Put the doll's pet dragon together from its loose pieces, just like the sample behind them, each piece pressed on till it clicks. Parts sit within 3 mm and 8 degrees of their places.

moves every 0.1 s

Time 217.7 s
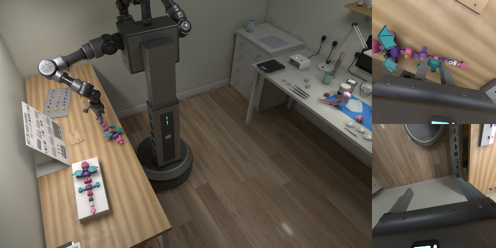C543 R384718751500600500411500455110e445618743 L354802588500600500432500574029e297703592

L512517482e511527493
L506512493500499500500
L503505499
hold
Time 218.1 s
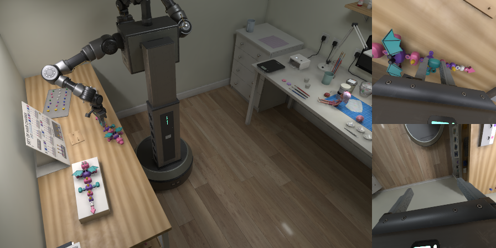C543 R384718751500600500411500455110e445618743 L356806584500600500432500573029e300711590

L500500501
hold
L499501494
L496503487e501495496
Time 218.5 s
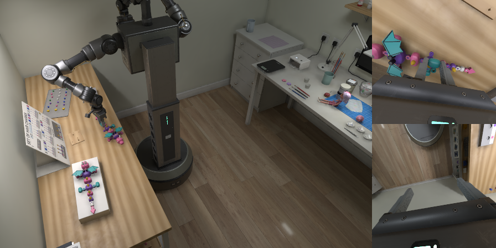C543 R384718751500600500411500455110e445618743 L355807583500600500432500573029e300711590

L495510485500501500500e502497495
L496518487e504503496
L498521492e504507497
L499518496e504506497
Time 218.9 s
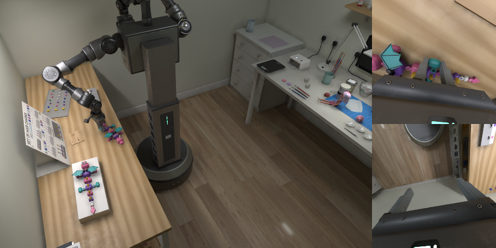C543 R384718751500600500411500455110e445618743 L354814578500600500432500574029e302711588

L500512499e503504498
L500507500
L500505500
L500504501
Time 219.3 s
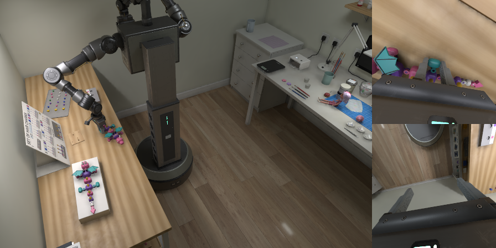C543 R384718751500600500411500455110e445618743 L354817578500600500432500574029e303713588

L500503501
L500504500
L500506500
L500507500
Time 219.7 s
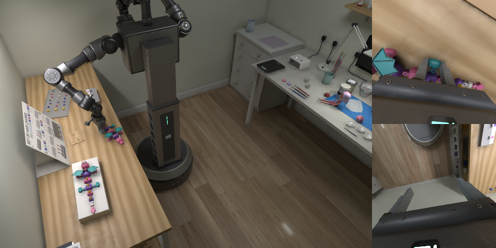C543 R384718751500600500411500455110e445618743 L354819578500600500432500574029e303714588

L500507500
L500507500
L500505500
L500502501
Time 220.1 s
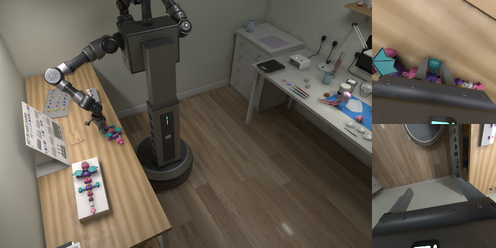C543 R385718751500600500411500455110e445618743 L354819578500600500432500574029e303714588

L500499501
L500496501
L501496500
hold
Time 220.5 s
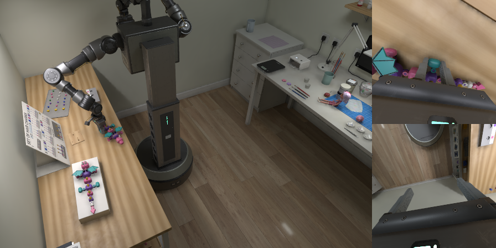C543 R384718751500600500411500455110e445618743 L354818578500600500432500574029e303714588

hold
hold
L500501500
L500503500
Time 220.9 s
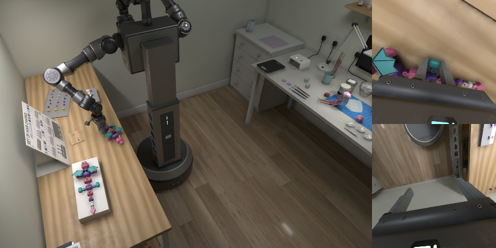C543 R384718751500600500411500455110e445618743 L354818578500600500432500574029e303714588

hold
L501501500500500500510
L501500500500500500509
hold
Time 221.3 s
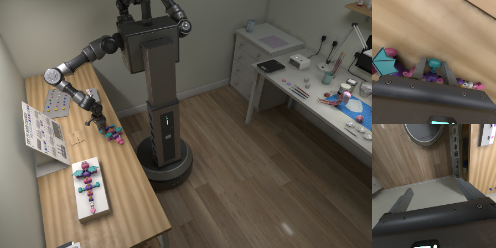C543 R384718751500600500411500455110e445618743 L354819578500600500432500574038e303714588

hold
L500498501
L500488501
L498477502
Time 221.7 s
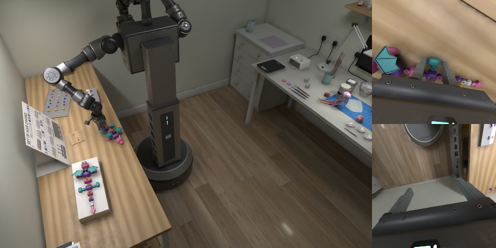C543 R384718751500600500411500455110e445618743 L354815579500600500432500574038e303713588

L492469512
L485468524
L478475535
L473484542500499500487
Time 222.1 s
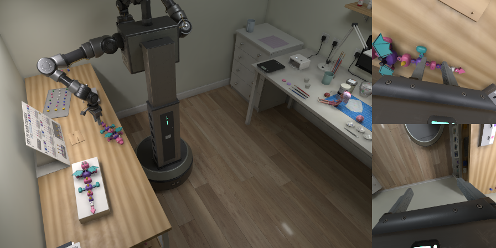C543 R384718751500600500411500455110e445618743 L347804589500600500432500574038e297698590

L471491546
L471494546501499499500
L470496546
L470497545500499500500
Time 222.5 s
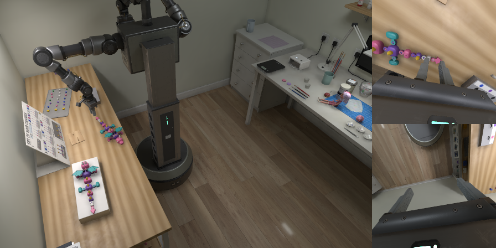C543 R384718751500600500411500455110e445618743 L334802609500600501431499573025e294683594

L470498546
L470499546
L469499545499499499500
L470500544
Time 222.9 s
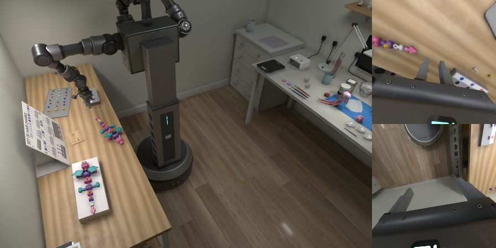C543 R384718751500600500411500455110e445618743 L321801628500600500430500572025e293682596

L470500544499499500500
L471501545
L471501545500499500500
L471502545
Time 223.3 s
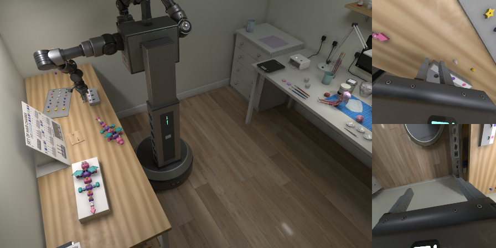C543 R384718751500600500411500455110e445618743 L309802647500600501429500571025e291692600

L470503546500499501500
L470504545499499501500
L470505546e495532531
L472507545
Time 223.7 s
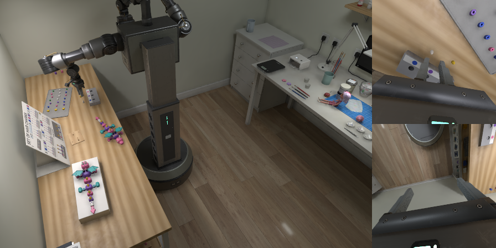C543 R384718751500600500411500455110e445618743 L296803667500600500428500570025e290706611

L473511542500499500500
L477515535
L484517524
L492515512
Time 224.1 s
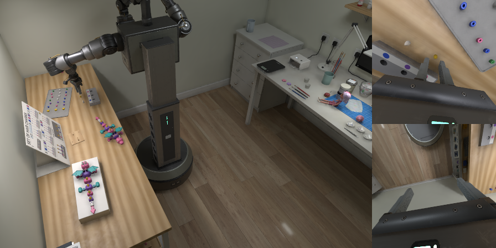C543 R384718751500600500411500455110e445618743 L288809679501600500428501569025e289716624

L497510504
hold
hold
hold
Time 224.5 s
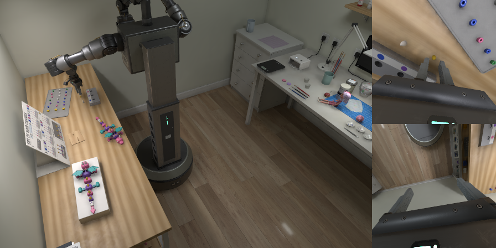C543 R384718751500600500411500455110e445618743 L287811680500600500428500569025e290718625

L500509499
L500518499
L501519499
L501514500
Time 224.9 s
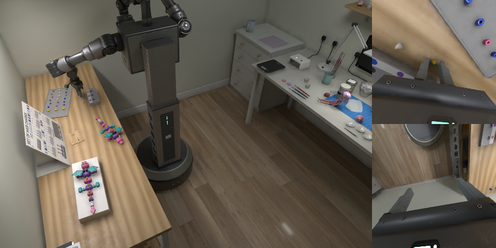C543 R384718751500600500411500455110e445618743 L287818680501600500428501569025e291721626

L500508500
hold
hold
L501500500500500501475
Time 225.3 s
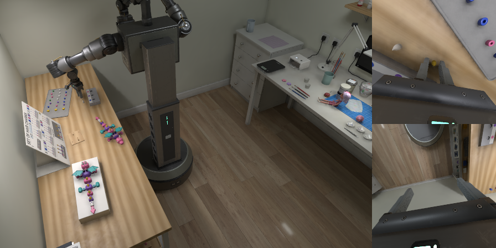C543 R384718751500600500411500455110e445618743 L287819680500600500428500569025e291722626

hold
L500500500500500500500
hold
hold
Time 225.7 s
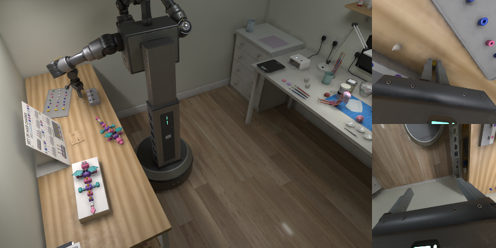C543 R384718751500600500411500455110e445618743 L287819680500600500428500569011e291722626

hold
L500497500
L501487500
L503476498
L508466490500499500500
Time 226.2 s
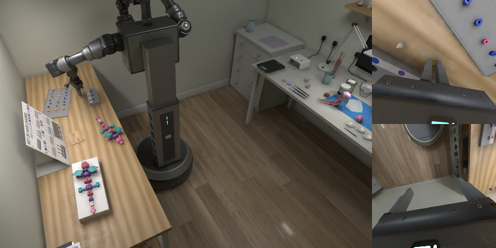C543 R384718751500600500411500455110e445618743 L287814680500600500428500569011e290719625

L516463480500498500500
L524468469
L530477462500498499500
L533486458500497499500
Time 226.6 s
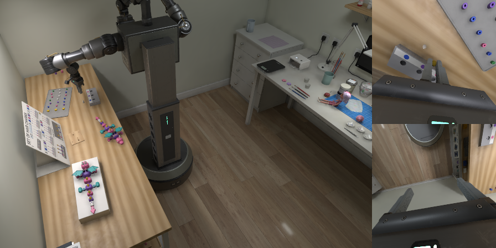C543 R384718751500600500411500455110e445618743 L295802670499600500426499568011e289708613

L534492458500497499500
L535495457500497499500
L535497456500497499500
L535498456500497499500
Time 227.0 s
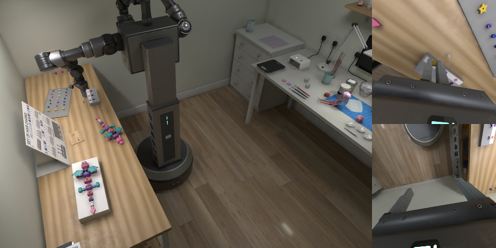C543 R384718751500600500411500455110e445618743 L310798650499600500423499564011e291695603

L535498456500497499500
L534499457500497499500
L534500458500497500500
L534501457500497500500
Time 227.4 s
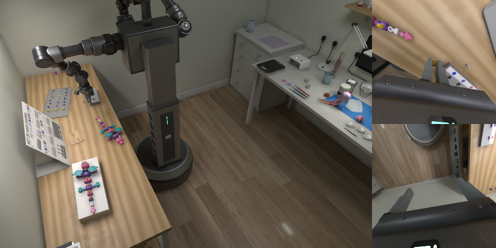C543 R384718751500600500411500455110e445618743 L325798632500600500420500560011e293685598

L535501457500497499500
L535502457501497499500
L534503458501497500500
L533504457501497501500
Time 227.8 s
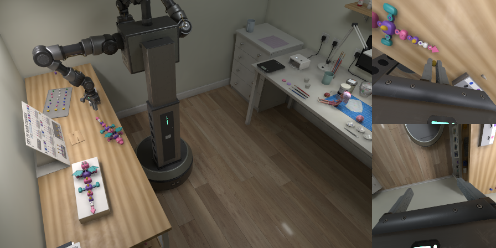C543 R384718751500600500411500455110e445618743 L340799614501600500418501557011e294684595

L531506458500497501500
L528511461500498501500
L525516467
L517518478500499501500
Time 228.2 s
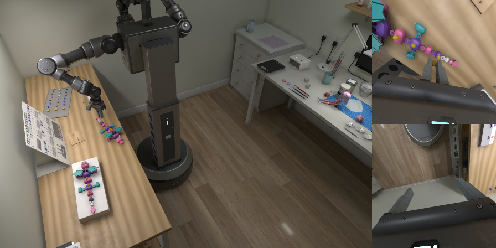C543 R384718751500600500411500455110e445618743 L352803597501600500416500555011e298700590

L509516490e507525498
L504510497500499500500
hold
hold
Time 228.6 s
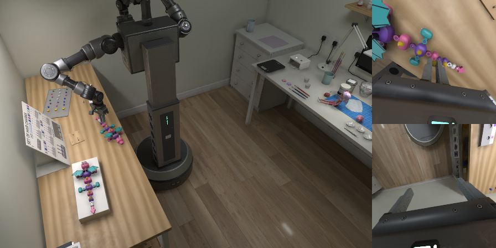C543 R384718751500600500411500455110e445618743 L354808594500600500416500554011e299707590

hold
L500506500
L499511500
L500510500
